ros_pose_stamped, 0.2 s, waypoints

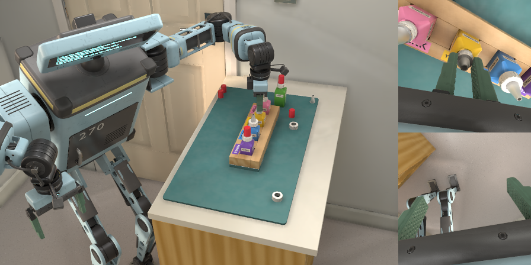R 385 -314 195, 0 0 -100, 0 -100 0, 110. L 351 487 132, 0 0 -100, 68 -74 0, 20. Base. Camera 1263 -571 1074, -61 51 -60, 68 73 -6
right_pose: {position: {x: 0.3846, y: -0.3139, z: 0.1947}, orientation: {x: 1.000, y: 0.000, z: 0.002, w: 0.000}}
right_gripper: {position: 0.1100}
left_pose: {position: {x: 0.3514, y: 0.4867, z: 0.1317}, orientation: {x: -0.931, y: -0.364, z: 0.001, w: 0.001}}
left_gripper: {position: 0.0203}
base: {forward: 0.0000, left: 0.0000, turn_left: 0.000}

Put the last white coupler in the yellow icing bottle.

right_pose: {position: {x: 0.3846, y: -0.3138, z: 0.1947}, orientation: {x: 1.000, y: 0.000, z: 0.002, w: 0.000}}
left_pose: {position: {x: 0.3515, y: 0.4869, z: 0.1315}, orientation: {x: -0.931, y: -0.364, z: 0.002, w: -0.001}}
left_gripper: {position: 0.0263}
